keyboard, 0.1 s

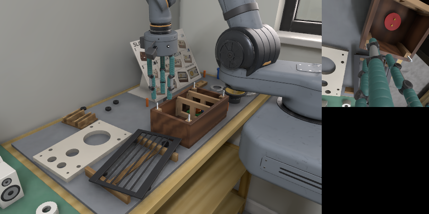R 4 357 779, 2 100 0, 91 -2 41, 43. Base. Camera 524, 0 47 89, 100 0 0

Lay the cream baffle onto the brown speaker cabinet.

> a19 f6 s10 q6
